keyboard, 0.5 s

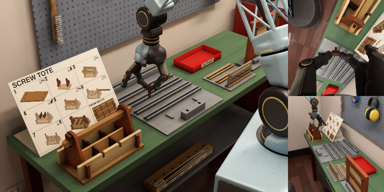R 21 842 1411, -2 100 1, -94 -2 33, 19, tips 0 -23 175, 30 95 176, 0 19 178, -30 108 170. Camera 1043, 0 54 84, 100 0 0

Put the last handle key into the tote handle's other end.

> a64 r21 s43 e19 x15
